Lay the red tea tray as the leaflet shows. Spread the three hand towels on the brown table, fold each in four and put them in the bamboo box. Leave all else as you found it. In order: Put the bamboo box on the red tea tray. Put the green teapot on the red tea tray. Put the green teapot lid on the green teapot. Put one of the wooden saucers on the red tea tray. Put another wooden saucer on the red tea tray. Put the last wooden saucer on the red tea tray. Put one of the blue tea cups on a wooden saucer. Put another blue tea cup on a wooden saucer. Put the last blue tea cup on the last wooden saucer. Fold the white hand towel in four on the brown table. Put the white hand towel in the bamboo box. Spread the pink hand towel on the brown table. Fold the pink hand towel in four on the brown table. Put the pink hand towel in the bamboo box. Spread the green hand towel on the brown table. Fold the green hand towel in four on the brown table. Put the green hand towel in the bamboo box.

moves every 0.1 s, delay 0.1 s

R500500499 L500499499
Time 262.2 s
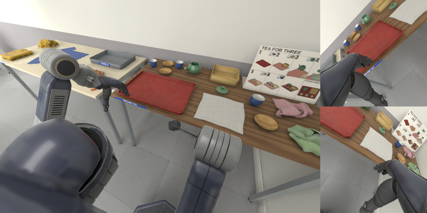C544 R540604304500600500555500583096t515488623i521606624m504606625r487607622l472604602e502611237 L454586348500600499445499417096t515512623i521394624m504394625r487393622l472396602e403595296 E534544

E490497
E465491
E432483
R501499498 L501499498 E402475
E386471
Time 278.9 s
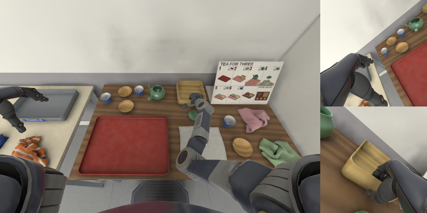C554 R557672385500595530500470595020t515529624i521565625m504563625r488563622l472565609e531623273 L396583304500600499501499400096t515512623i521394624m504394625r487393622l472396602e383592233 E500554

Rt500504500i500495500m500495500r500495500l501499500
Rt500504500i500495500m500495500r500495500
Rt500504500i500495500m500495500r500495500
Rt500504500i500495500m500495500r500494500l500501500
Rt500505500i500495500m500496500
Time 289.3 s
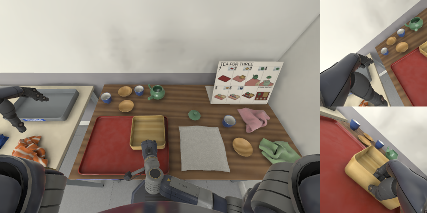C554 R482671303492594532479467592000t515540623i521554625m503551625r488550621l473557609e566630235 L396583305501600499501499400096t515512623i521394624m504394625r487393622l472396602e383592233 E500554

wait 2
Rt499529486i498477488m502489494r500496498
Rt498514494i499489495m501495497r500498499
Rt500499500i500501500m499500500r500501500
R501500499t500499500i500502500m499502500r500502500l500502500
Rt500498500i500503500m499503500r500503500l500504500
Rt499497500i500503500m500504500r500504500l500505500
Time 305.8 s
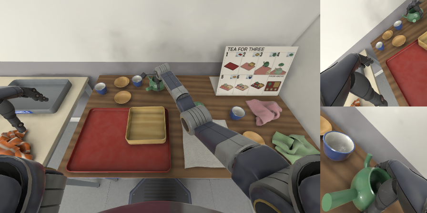C554 R495646407498600508482492598096t516478617i521609623m504607625r487603622l472601604e534597306 L396583304501600499501499400096t515512623i521394624m504394625r487393622l472396602e384592233 E500554

Rt498499498i501507496
Rt498499499i501506495
Ri500504497
Ri500498500
Rt501500500
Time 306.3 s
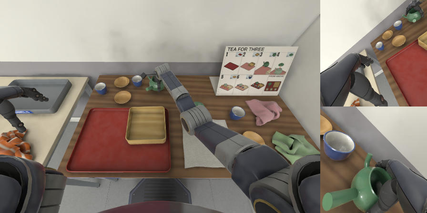C554 R495647407498600508482492598096t513474614i521616619m504610623r487606622l473599605e534597306 L396583304500600499501499400096t515512623i521394624m504394625r487393622l472396602e384592233 E500554

hold
hold
Rt501501500
R500499498499500500500
R500498498
R500497498t502500500
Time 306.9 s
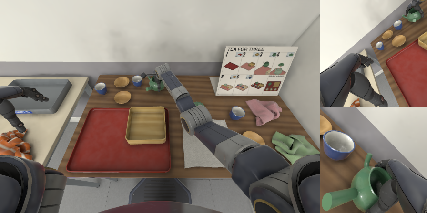C554 R495647407498600508482492598096t514475615i521613620m504610623r487606622l473599605e534597306 L396583304500600499501499400096t515512623i521394624m504394625r487393622l472396602e384592233 E500554

hold
R501498499t502500501i500503498m500503498r500504498l499506497
Rt501502502m500506497r500510495l499510494
Rt498504502r500509495l500509494
R501499499500500499500t500502502i500495503m500496503r500495502l500497502
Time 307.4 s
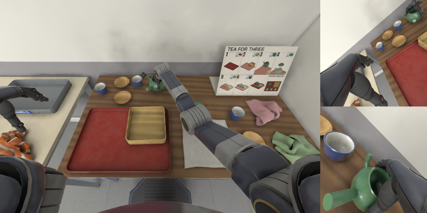C554 R495646406498600507482493598096t515476616i521615619m504613621r487610620l472604602e534597306 L396583304500600499501499400096t515512623i521394624m504394625r487393622l472396602e384592233 E500554

Rt500509506i500488506m500488505r500487504
Rt501510506i500488506m500487504
Rt500508504i500489504m500489502r500493501l500497502
Rt501507501i500497501m500499501r500499500l500499500
Rt501510502i500496501
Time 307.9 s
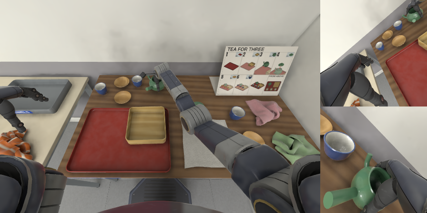C554 R495646406499600507482493598096t514480620i521607624m504605625r487602621l472601604e533597306 L396583304500600499501499400096t515512623i521394624m504394625r487393622l472396602e384592233 E500554

Rt501510502m500499501
Rt500511503i500492503m500494500r500497500l500499501
Ri499489504m500492501
Rt499510503i499487504m500491501r500497501
Rt499513503i499485504m500493500r500497501
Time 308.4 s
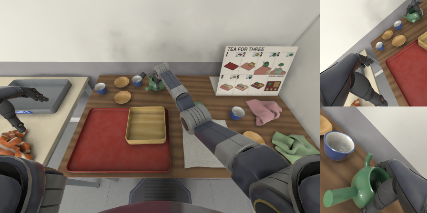C554 R495646406499600507482493598096t515485621i521608623m504605625r487600621l472600605e534597306 L396583304501600499501499400096t515512623i521394624m504394625r487393622l472396602e383592233 E500554

Rt499515503m500494500
Rt499517504r501499500
R501500498t498517504i500487504m500492501
hold
Rt498519504i500485504r500498500
Rt499521504i500483504
Rt499523504m500492500r500498500
R501496499e500494501 L501495499e500495501
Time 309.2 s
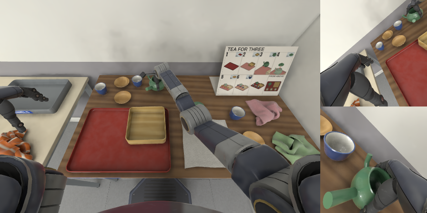C554 R495646406499600507482493598096t514484621i521606624m504604625r487600622l473599605e534597306 L396583304500600499501499400096t515512623i521394624m504394625r487393622l472396602e384592233 E500554

R501489499t499524504i499484504m500489501r501496501e500488501 L501488499e500489501
R501484500t499524504i499482505m500488501r501495501e499484501 L501485499e500486501
R501485499e499487501 L501489498e501489500
R501491498t499526504i499480505m501487501
hold
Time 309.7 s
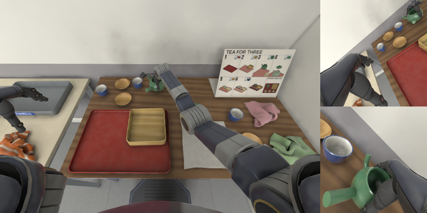C554 R495646406499600507482493598096t515485622i522607624m504605625r487600621l473599605e534596305 L396583304500600499501499400096t515512623i521394624m504394625r487393622l472396602e384591232 E500554

hold
hold
hold
R501496499 L502497498
R501491499e499491501 L502492498e499493502
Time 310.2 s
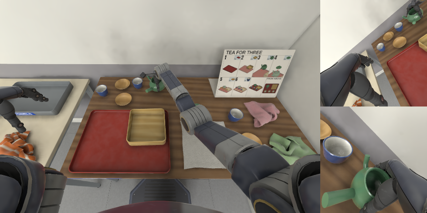C554 R495646406499600507482493598096t515485622i522605624m504604626r487600622l473599605e534597305 L396583304501600499501499400096t515512623i521394624m504394625r487393622l472396602e384592232 E500554

R501483499e499483501 L501484499e500485501
R500475498e500477501 L501477499e499478502
R501471498e500476501 L501473498e498475503
R502473498e499476501 L501474498e498475502
R501476498e499476501 L501476499e499477501
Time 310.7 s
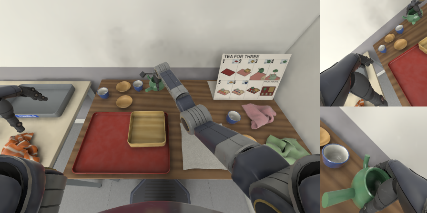C554 R495644406499600507482493598096t515485622i522605624m504604626r487600622l473599605e534597306 L396582304501600499501499400096t515512623i521394624m504394625r487393622l472396602e383591233 E500554

R501477498i497482504m501489501e499476501 L501478499e500479501
R501479499e499476502 L501480499e501481500
R501485499e499478501 L501486498e503486499
R501492498e499487501 Le503494499
hold
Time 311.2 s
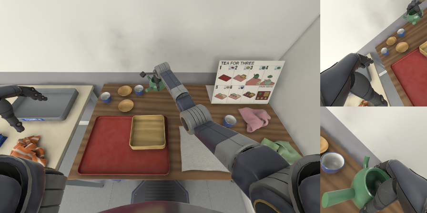C554 R495645406499600507482493598096t515485622i522606624m504604626r487599622l473599605e534596306 L396582304501600499501499400096t515512623i521394624m504394625r487393622l472396602e383591232 E500554

L502499499
R501497499500500501500
hold
R501498498
R497498494500498500500 L501499498
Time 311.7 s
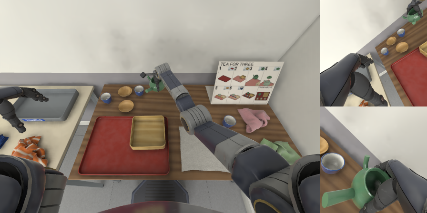C554 R495646406499600507482493598096t515484622i521606624m504604626r487599622l473599605e534597305 L396583304500600499501499400096t515512623i521394624m504394625r487393622l472396602e384592232 E500554

R493497490500497500500
R488497486500496501500
R484498482499496501500
R481498479499495501500
R480498478499494501500
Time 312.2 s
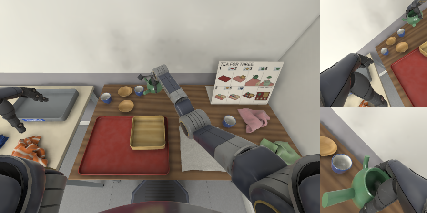C554 R489646401498600506477494597096t515484622i521606624m504604626r487599622l473599605e533601302 L396583304500600499501499400096t515512623i521394624m504394625r487393622l472396602e384592232 E500554

R480498478499493501500t498527504m502489500r501496501
R479498478499494501500
R480498478499494501500
R479498477499494501500
R479497478500494501500
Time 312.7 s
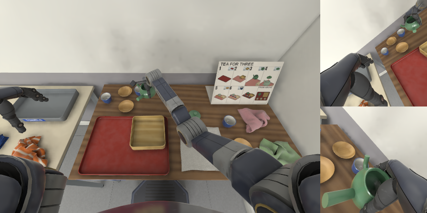C554 R478646389496600504466495594096t514485622i521605624m505604626r487599622l473599605e531606297 L396583304501600499501499400096t515512623i521394624m504394625r487393622l472396602e384592232 E500554

R479498477499494501500
R480498478499494502500
R480498478499493502500
R480498478499493501500
R479498478499494501500
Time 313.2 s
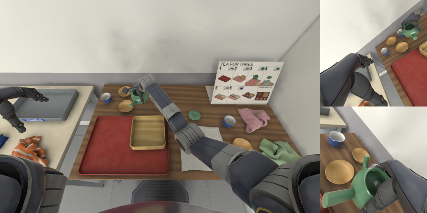C554 R466646378493600502455495589096t514485622i521605624m505604625r487599622l473599605e529610292 L396583304501600499501499400096t515512623i521394624m504394625r487393622l472396602e384592232 E500554

R479498477499494501500
R479498477499494501500
R479498478499494501500t499526504m501489501
R479498479499494501500
R480498478499494501500
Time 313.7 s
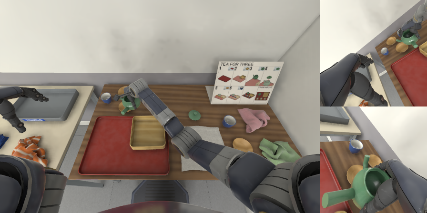C554 R455646367492600500446495584096t514485622i521605624m505604625r487599622l473599605e526611289 L396583304501600499501499400096t515512623i521394624m504394625r487393622l472396602e384592233 E500554

R480497478499494502500
R480498478500494502500
R479498478500493501500
R479498477499493501500
R479497478499494501500
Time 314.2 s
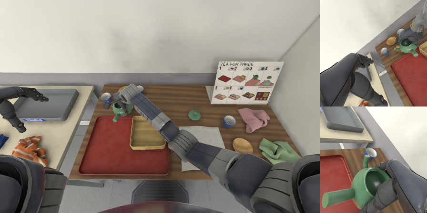C554 R442646354490599498435495576096t514485622i521605624m505605626r487599622l473599605e523612286 L396583304500600499501499400096t515512623i521394624m504394625r487393622l472396602e384592233 E500554

R480498478499494501500
R480499478499494501500
R481502480499494501500
R483505482500495502500
R486510484500496501500t500525504m500489500r502496501
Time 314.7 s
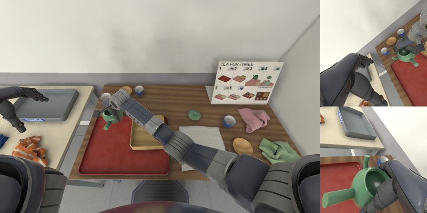C554 R430647343489599495427496568096t514485622i521605624m505605626r487599622l473599605e519610284 L396583304500600499501499400096t515512623i521394624m504394625r487393622l472396602e384592233 E500554

R488515485
R490519488
R493523490
R495521492
R497517493
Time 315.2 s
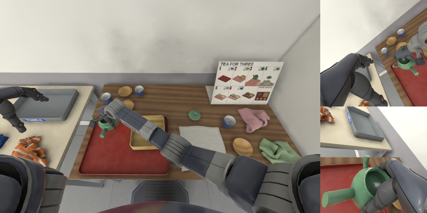C554 R423656336489599494425495566096t515484622i521605624m504604625r488599622l473599605e516611282 L396583304500600499501499400096t515512623i521394624m504394625r487393622l472396602e384592233 E500554

R498512495
R499507496
R500501498
R501499499
hold
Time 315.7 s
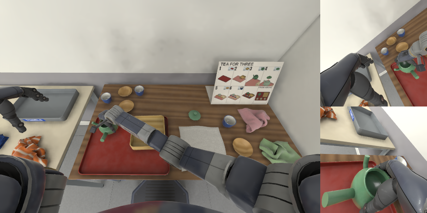C554 R422663334489599494425495566096t515484622i521605624m504604625r488599622l473599605e515611281 L397583304500600499501499400096t515512623i521394624m504394625r487393622l472396602e384592233 E500554

hold
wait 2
R501499499
R501501499t498524504r501497501
R501502499
R501502499
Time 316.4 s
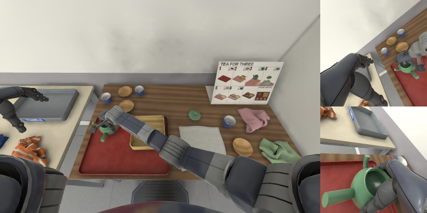C554 R422664334489599494425495566096t515484622i521605624m504604625r488600623l473599605e515611281 L396583304501600499501499400096t515512623i521394624m504394625r487393622l472396602e384592233 E500554

R501502499
R501502499
R501502499
R501502499
R502502499
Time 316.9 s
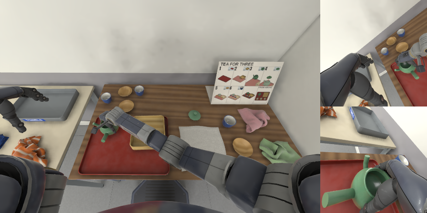C554 R422666334489599494425495566096t514484622i521605624m504604625r488600623l473599605e515610281 L396583304501600499501499400096t515512623i521394624m504394625r487393622l472396602e384592233 E500554

R502502499
R501503499
R501502499
R501502498
R502503498
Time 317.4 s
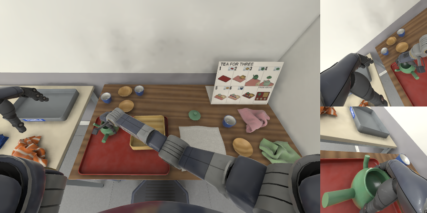C554 R422668335489599495425495566096t514484622i521605624m504604625r488600623l473599605e515610281 L396583304500600499501499400096t515512623i521394624m504394625r487393622l472396602e384592233 E500554

R502503498
R501498499
hold
hold
hold
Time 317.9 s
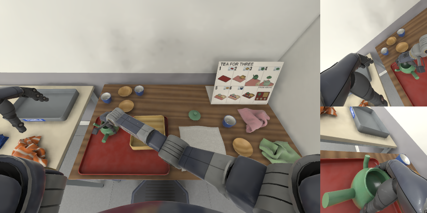C554 R421668335489599494425495566096t514484622i521605624m504604625r488600623l473599605e514610281 L396583304501600499501499400096t515512623i521394624m504394625r487393622l472396602e384592233 E500554

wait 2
R501499498t499513503i499489503m501493501r501499500
Rt500502501i500498501m500499500r500499500
Rt500499500i500501500m500501500r500501500l500501499
R502499499t500499500i500503499m500503499r500503500l500502499
Rt501499500i500505498m500504499r500504500l500504498
Rt501497499i500506497m500506497r500507498l499508495
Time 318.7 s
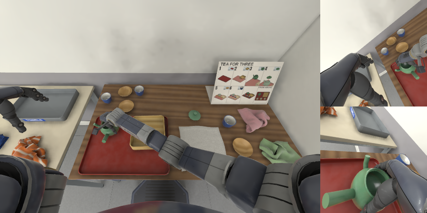C554 R422668334489599494425495566096t514481620i521607624m504607625r488602623l473599605e515610281 L396583304500600499501499400096t515512623i521394624m504394625r487393622l472396602e384592233 E500554

Rt501490494i500513492m500513492r500513493l499516489
R501500499t501490493i500514492m500512492r500516490
Rt503493495i500512492m500509494
Rt502499498i500508494m500504497r500508495l500505495
Rt500500499i501506495l500503497
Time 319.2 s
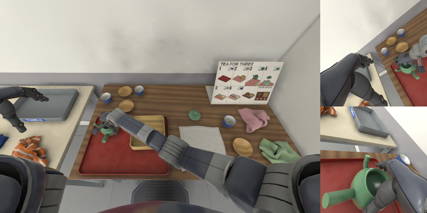C554 R422669334489599494425495566096t516471614i521619618m504621616r487620613l472616594e515610281 L396583304501600499501499400096t515512623i521394624m504394625r487393622l472396602e384592233 E500554

Rt498501499i501505495
hold
hold
Ri500499500
hold
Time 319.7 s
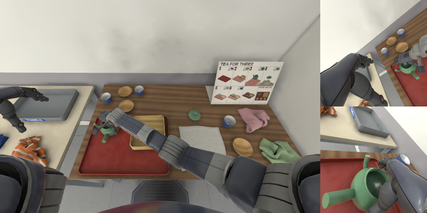C554 R422669334489599494425495566096t514472614i521622614m504622615r487622612l472617593e515610281 L396583304500600499501499400096t515512623i521394624m504394625r487393622l472396602e384592233 E500554

hold
Ri500499500
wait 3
R501493499
R501487499501500499500
R501481499502500498500
R500476499503500497500
R500472499503500496500
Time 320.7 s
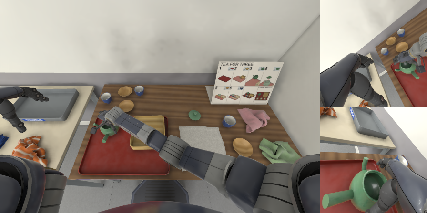C554 R422664334490599496425495566096t514472614i521621614m504622615r487622612l472617593e515610281 L396583304501600499501499400096t515512623i521394624m504394625r487393622l472396602e384592233 E500554

R500470498503500496500
R500473498503500497500
R500477499502500498500
R501483499501500498500
R501488499501500498500
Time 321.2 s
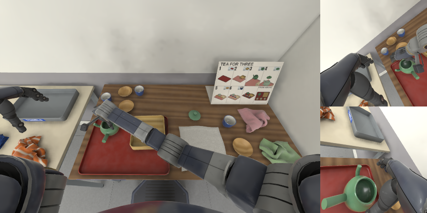C554 R421651334496600501425496566096t514472614i521621614m504622615r487622612l472617593e513608282 L396583304501600499501499400096t515512623i521394624m504394625r487393622l472396602e384592233 E500554

R501494499
hold
hold
R508499500
R516498501
